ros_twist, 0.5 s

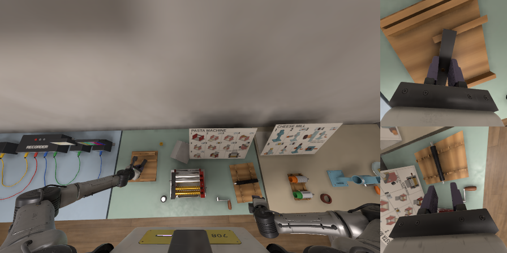R 89 -351 1105, 27 -28 -92, -96 -2 -28, 30. L 265 360 924, 36 -20 -91, -49 -87 -1, 23. Base. Head 0 69. Camera 216 0 1875, 36 0 -93, 0 -100 0

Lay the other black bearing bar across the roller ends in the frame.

right_twist: {linear: {x: 0.000, y: 0.000, z: 0.000}, angular: {x: 0.00, y: 0.00, z: 0.00}}
right_gripper: {position: 0.030}
left_twist: {linear: {x: -0.008, y: -0.035, z: 0.121}, angular: {x: 0.01, y: 0.00, z: 0.07}}
left_gripper: {position: 0.001}
cmd_vel: {linear: {x: 0.000, y: 0.000}, angular: {z: 0.000}}
head: {pan: 0.00, tilt: 0.00}
